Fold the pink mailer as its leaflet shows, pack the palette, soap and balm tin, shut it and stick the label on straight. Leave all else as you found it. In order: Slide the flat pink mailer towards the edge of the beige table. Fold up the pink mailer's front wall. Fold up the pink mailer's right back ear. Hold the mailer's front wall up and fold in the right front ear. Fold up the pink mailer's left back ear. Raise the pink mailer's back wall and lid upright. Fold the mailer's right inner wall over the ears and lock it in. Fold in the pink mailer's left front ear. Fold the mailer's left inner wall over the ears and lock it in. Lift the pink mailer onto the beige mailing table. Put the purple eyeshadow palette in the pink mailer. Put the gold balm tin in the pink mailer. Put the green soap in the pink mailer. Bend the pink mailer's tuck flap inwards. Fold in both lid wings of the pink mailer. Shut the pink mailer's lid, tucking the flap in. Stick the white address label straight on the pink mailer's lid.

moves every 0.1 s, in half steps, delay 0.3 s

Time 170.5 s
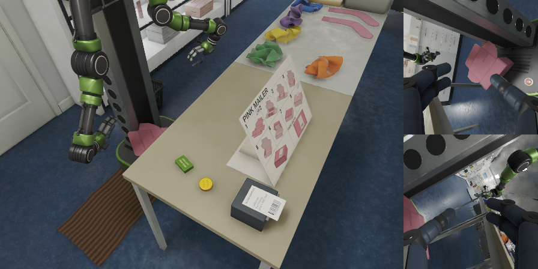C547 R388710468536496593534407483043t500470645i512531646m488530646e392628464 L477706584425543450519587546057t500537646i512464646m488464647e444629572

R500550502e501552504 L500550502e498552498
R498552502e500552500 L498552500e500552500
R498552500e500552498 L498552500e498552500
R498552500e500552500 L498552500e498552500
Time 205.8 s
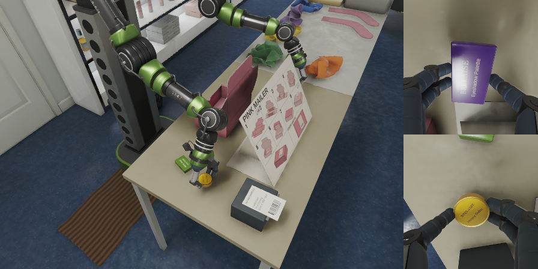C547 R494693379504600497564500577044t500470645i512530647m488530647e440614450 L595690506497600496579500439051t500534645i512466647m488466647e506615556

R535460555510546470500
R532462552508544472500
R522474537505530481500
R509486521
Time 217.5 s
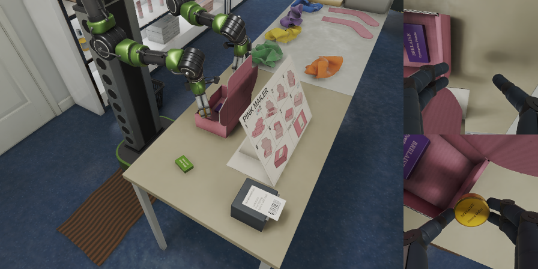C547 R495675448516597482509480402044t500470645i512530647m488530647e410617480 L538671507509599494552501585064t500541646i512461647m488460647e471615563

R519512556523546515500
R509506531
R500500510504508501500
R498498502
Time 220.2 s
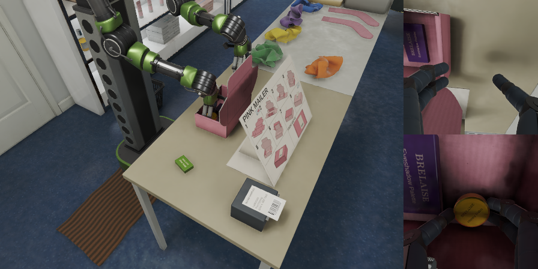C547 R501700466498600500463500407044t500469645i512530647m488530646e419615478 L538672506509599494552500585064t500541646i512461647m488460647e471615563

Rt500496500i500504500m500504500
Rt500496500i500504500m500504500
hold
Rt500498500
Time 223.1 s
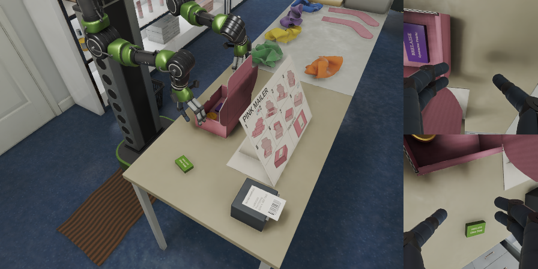C547 R484677434534590472572456445069t500456646i512542647m488542647e403617483 L538672506509599494552500585064t500541646i512461647m488460647e471615563

R476518437490422530500
R476516437491422532500
R478516437491422534500
R478516435491422536500
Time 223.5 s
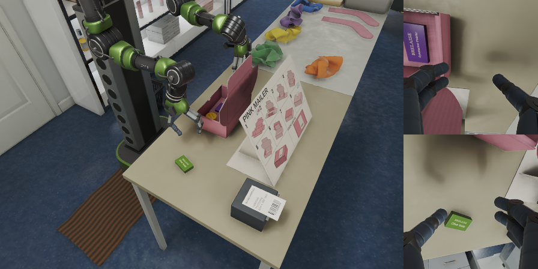C547 R479681423532593481593465489069t500456646i512542647m488542647e406617480 L538672506509599494552500585064t500541646i512461647m488460647e471615563

R480516436494424537500
R481514440494428537500
R486508460496450527500
R491504481
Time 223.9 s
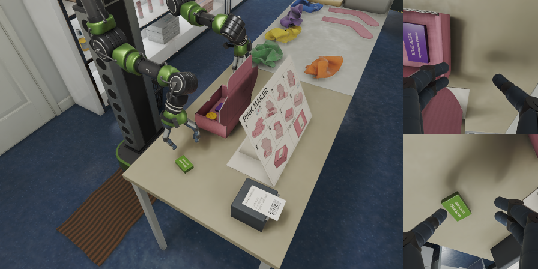C547 R475684412521597490593484534069t500456646i512542647m488542647e411616476 L538672506509599494552500585064t500541646i512461647m488460647e471615563

R497500496499492504500
hold
R500498502
R500502500
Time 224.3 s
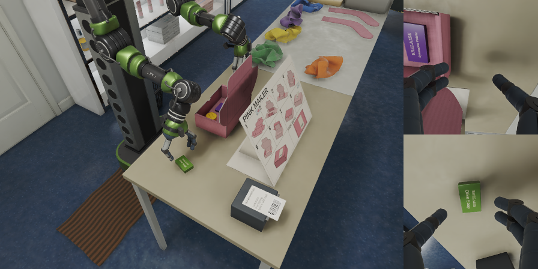C547 R472686404507599492578500563069t500456646i512542647m488542647e415615472 L538672506509599494552500585064t500541646i512461647m488460647e471615563

R503520493
R506544489500502498500
R508562489
R505568491
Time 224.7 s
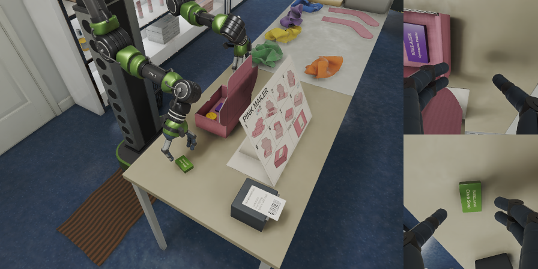C547 R472686404506599492578500563069t500456646i512542647m488542647e416615472 L538672506509599494552500585064t500541646i512461647m488460647e471615563

R501558496500502500500
R498542500
R498522502
hold
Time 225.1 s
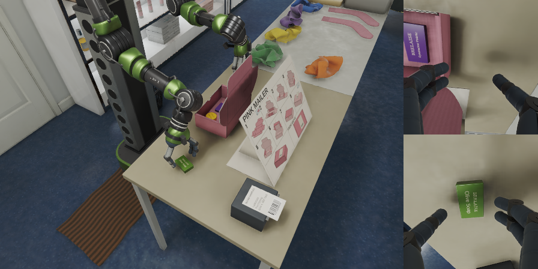C547 R474697402507599492578500563069t500456646i512542647m488542647e420614468 L538672506509599494552500585064t500541646i512461647m488460647e471615563

hold
hold
Rt500504500i500496500m500496500
Rt500505500i500495500m500495500
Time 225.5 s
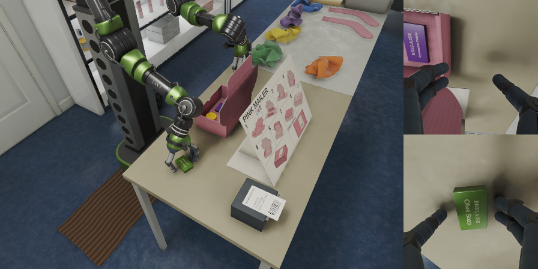C547 R474701402507599492578500562069t500456646i512542647m488542647e421613468 L538672506509599494552500585064t500541646i512461647m488460647e471615563

Rt500505500m500495500
Rt500505500i500495500m500495500
Rt500505500i500495500m500495500
Rt500505500i500495500m500495500
Rt500505500i500495500m500495500
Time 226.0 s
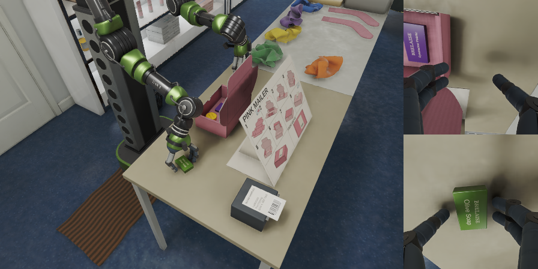C547 R474701402507599492578500562061t500461646i512538647m488539647e421613468 L538672506509599494552500585064t500541646i512461647m488460647e471615563

Rt500505500i500494500m500495500
Rt500505500i500494500m500495500
Rt500505500i500494500m500495500
Rt500505500i500494500m500495500
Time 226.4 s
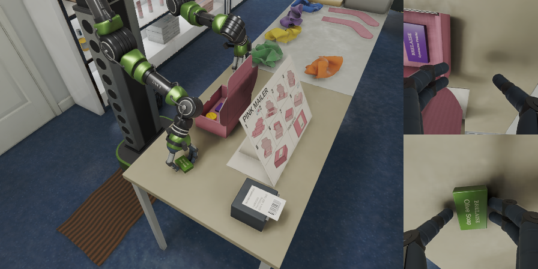C547 R474701402507599492578500562050t500466646i512533647m488533647e421613468 L538672506509599494552500585064t500541646i512461647m488460647e471615563

Rt500501500i500499500m500495500
Rt500503499i500497499m500498499
Rt500508498i500494498m500496499
Rt500512496i500491497m500493498
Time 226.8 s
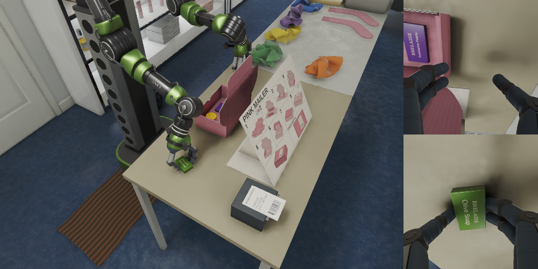C547 R474701402507599492578500562040t500471646i512528647m488528647e421613468 L538672506509599494552500585064t500541646i512461647m488460647e471615563

Rt500512497m500492498
Ri500490498m500491498
hold
hold
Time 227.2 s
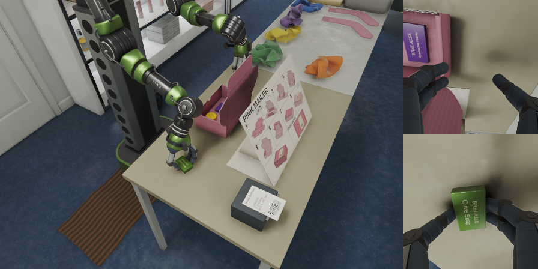C547 R474701402507599492578500562038t500472645i512527647m488528647e421613468 L538672506509599494552500585064t500541646i512461647m488460647e471615563

hold
R500478500 L512498522
R500456502 L525498543
R500436502 L540498563
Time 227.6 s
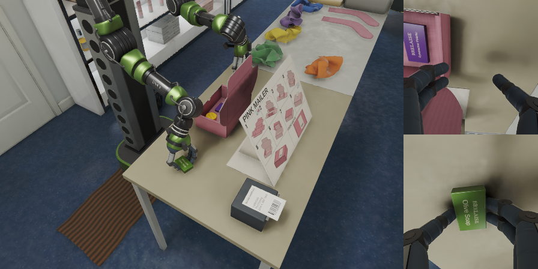C547 R474701402507599492578500562038t500472645i512527647m488528647e421613468 L538672506509599494552500585064t500541646i512461647m488460647e471615563

R501434508 L546500572
R517442530500496500500 L544500572
R537452557500490500500 L538500563
R556458585500486500500 L525498543
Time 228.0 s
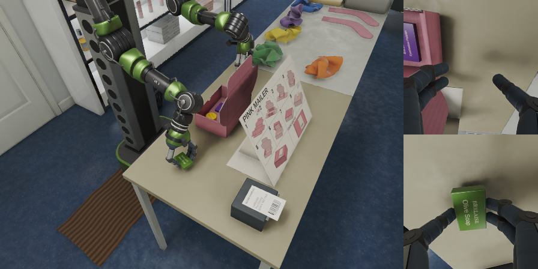C547 R474694402507599492578500562038t500472645i512527647m488528647e419614469 L543671513509599494552500585064t500541646i512461647m488460647e470616565

R564456599500484500500
R569456607500482500500
R569456609500482500500
R570458611500482500500
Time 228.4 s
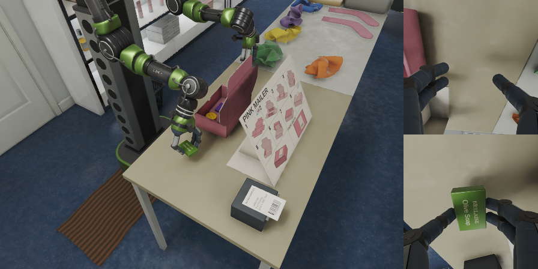C547 R482685413507599492574500567038t500472645i512527647m488528647e418615474 L549672523509599494552501585064t500541646i512461647m488460647e470616568

R570460611502482500500
R572468610500482500500
R574480610500482498500
R579494607497482496500
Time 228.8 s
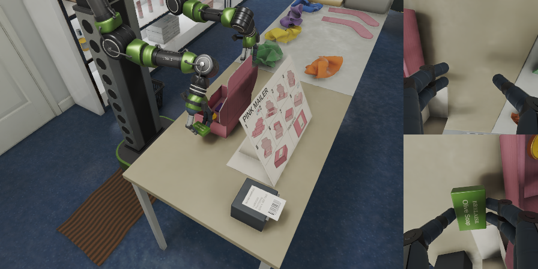C547 R494678432508599492567501575038t500472645i512527647m488528647e420615478 L549672523509599494552500585064t500541646i512461647m488460647e470616568

R583508603497480492500
R580514587496482490500
R571516568496486490500
R547510541
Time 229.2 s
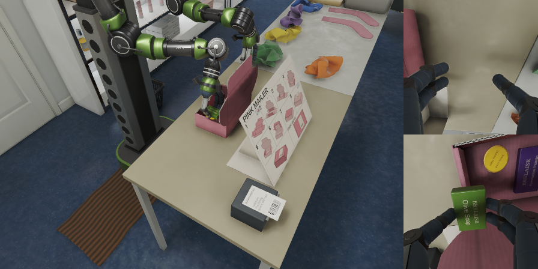C547 R505676448509599492559501580038t500472645i512527647m488528647e424614480 L549672523509599494552500585064t500541646i512461647m488460647e470616568

R523504519499496496500
hold
L498498500
hold
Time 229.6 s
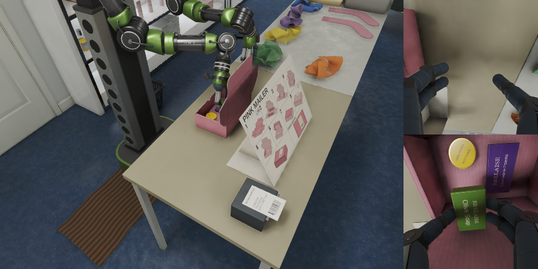C547 R517678459514598490553501585038t500472645i512527647m488528647e432611483 L549672523509599494552500585064t500541646i512461647m488460647e470616568

hold
hold
R496536501
R496572501
R496602501
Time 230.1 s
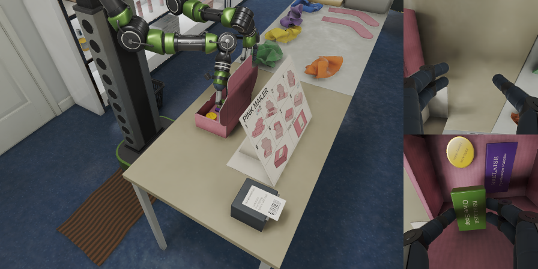C547 R517678459515598491553500585038t500472645i512527647m488528647e432611483 L549672523509599494552500585064t500541646i512461647m488460647e470616568

R498602500
R498582500
R498556500
R498528500
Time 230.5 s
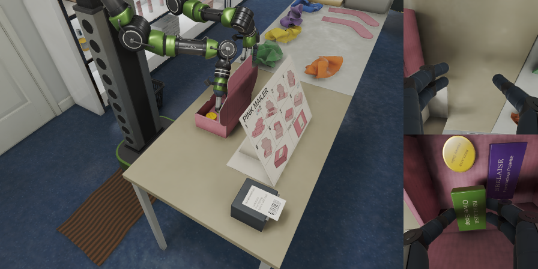C547 R517688459515598491553500585038t500472645i512527647m488528647e435610483 L549672523509599494552500585064t500541646i512461647m488460647e470616568

hold
hold
hold
R496502501500502500500t500508498i500493498m500493498
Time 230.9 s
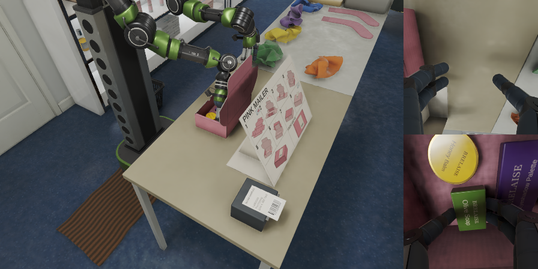C547 R517700459515598491553500585038t500472645i512527647m488527647e440608483 L549672523509599494552500585064t500541646i512461647m488460647e470616568

R494502501t500503500i500497500m500498500
Rt500499500i500501500m500501500
Rt500498500i500503500m500502500
Rt500497500i500504500m500504500
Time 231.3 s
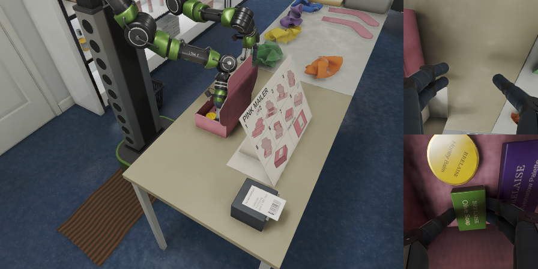C547 R517700459515598491553500585038t500472645i512527647m488527647e440608483 L549672523509599494552500585064t500541646i512461647m488460647e470616568

Rt500496500i500505500m500505500
Rt500496500i500507500
Ri500507500
R498498502i500507500
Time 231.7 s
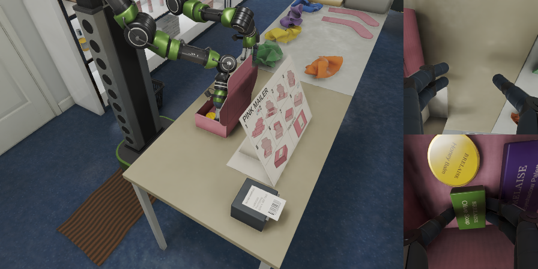C547 R517700459515598491554500584044t500469645i512529647m488530647e439608483 L549672523509599494552500585064t500541646i512461647m488460647e470616568

hold
hold
Ri500501500
Ri500498500
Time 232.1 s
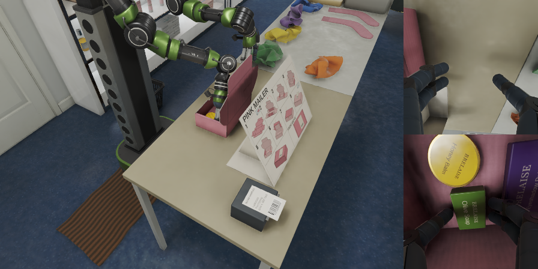C547 R517700459515598491553500584051t500465645i512534646m488533647e439608483 L549672523509599494552500585064t500541646i512461647m488460647e470616568

R498494500t500503500i500496500m500497500 L495500497498500500500t500496500i500504500m500504500
R498472500i500495500 L479504479490500504500t500488500i500512500m500512500
R498448500t500501500i500499500m500499500 L459512458479500509500i500512500m500512500
R498428500t500506499i500495500m500495499 L440518436470500513500t500499500i500501500m500501500
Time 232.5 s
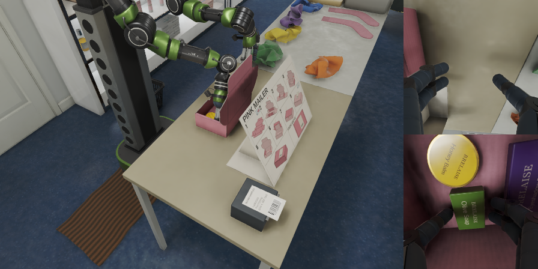C547 R517700459515598491553500584052t500465645i512536646m488533647e439608483 L549672523509599494552500585064t500541646i512461647m488460647e470616568

R498422500t500501500i500498500m500499500 L428522426464500516500t500490497i500508498m500508498
R498420500t500506499i500496499m500495499 L423522419460500516500t500496500i500504500m500504500
R496420501502504498500t500498500i500499500m500501500 L423524419460500518500t500488497i500509498m500510498
R489422508506520485500 L430522424464500516500t500500501i500501501m500501501
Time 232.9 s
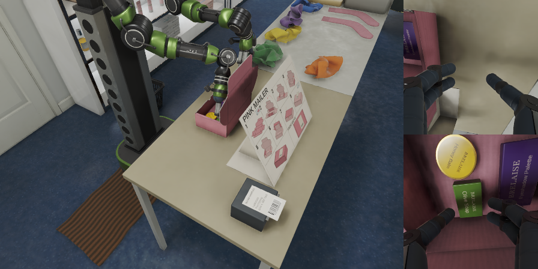C547 R516692459515598491553500585044t500470645i512532646m488530646e436610483 L543674516504598482552513585047t500532646i512469647m488469647e468616569

R482422517511540468500i500501501 L440518436470500515500
R479424521516556457500 L459510460479500509500m500498501
R479422521517562451500
R485424521517564451500
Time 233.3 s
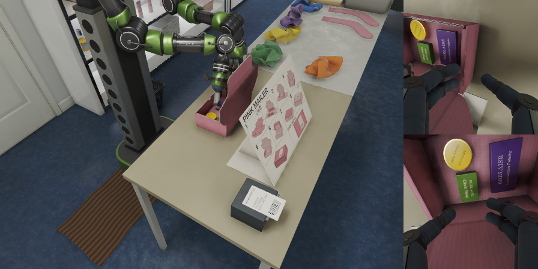C547 R516679460519598491558496581043t500469645i512530646m488529646e431612483 L530678502495592462549536579032t500524645i512476646m488475646e465617571

R487424520517564451500 L498500500
R493426521517564451500
R493426521517564451500
R495424521519566451500
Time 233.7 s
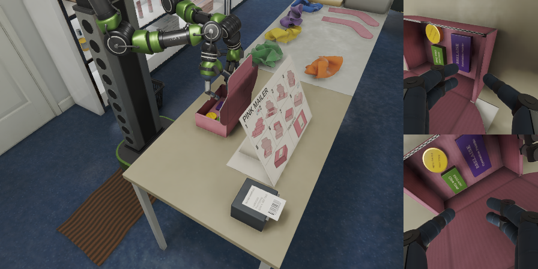C547 R514664464545588488579466550045t500468645i512531647m488530646e416616484 L526679498492589455548543577036t500527646i512474647m488474647e464617572

R495422521521566452500
R499420520523566454500
R503420518526566458500
R514420512528566459500
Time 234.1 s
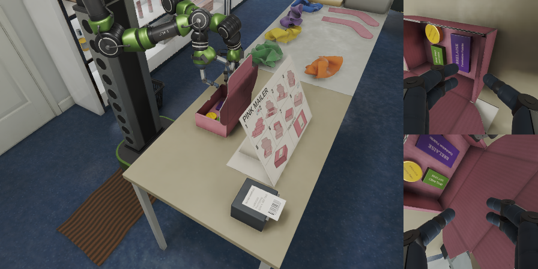C547 R513652467560576477580443519045t500468645i512531647m488530646e410617485 L526679498492589455548543577036t500527646i512474647m488474647e464617572

R521428507529562463500
R518450501520542473500
R510474500510522486500
L498498500
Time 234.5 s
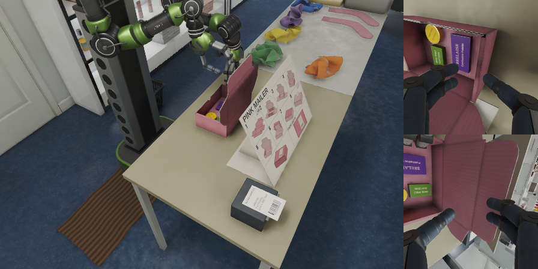C547 R515639469567565463563424481045t500468645i512531647m488530646e407617485 L526679498492589455548543577036t500527646i512474647m488474647e464617572

hold
hold
R511500492 L494510503
R524502486 L493524505500498500500
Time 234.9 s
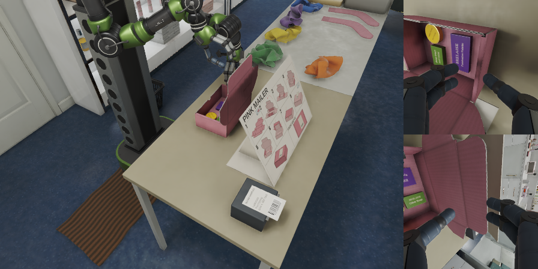C547 R517634469566562457552421467045t500468645i512531647m488530646e409617485 L526679498492589455548543577036t500527646i512474647m488474647e464617572

R535504478 L491538507
R537506478 L495544505
R533512479500498500500 L496548503
R526518484 L498546500
R517528489 L498532500
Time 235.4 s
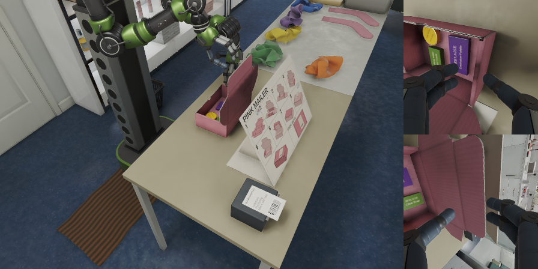C547 R520634467566562458552421467045t500468645i512531647m488530646e412617485 L526682498492589455548543577036t500527646i512474647m488474647e463617573

R507534495 L498516500
R502528500
R498514500
hold
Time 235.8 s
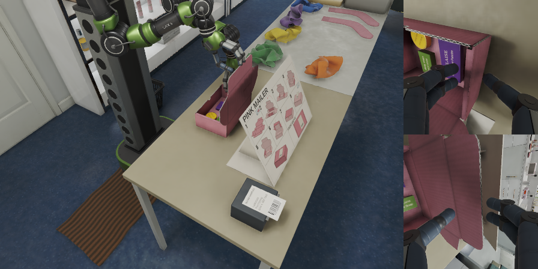C547 R525637464567562458553421468045t500468645i512531647m488530646e415616484 L525690498492589455547543577036t500527646i512474647m488474647e464617572

hold
R496498501499500496500t500503500i500495499m500496500 Lt500496500i500505500m500505500
R494498503497500494500t500504500 Lt500495500
R492498503497500492500i500495500m500495501 Lt500495500i500505500m500506500
R493498505495500493500t500504500i500495500m500495500 Lt500495500i500505500m500506500
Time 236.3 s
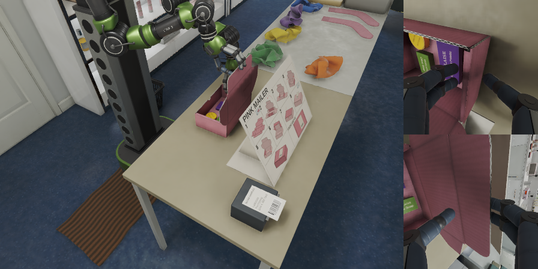C547 R526641464567562458553421468045t500468645i512531647m488530646e415616484 L525691498492589455547543577036t500527646i512474647m488474647e464617572

R492498503495500493500t500504500m500495500 Lt500495500i500505500m500506500
R495498505495500493500t500504501i500495500m500494500 Lt500495500i500506500m500506500
R492498503497500492500t500504501i500495500m500495500 Lt500495500i500506500m500506500
R492498503497500492500t500504500i500495500m500494500 Lt500495500i500506500m500506500
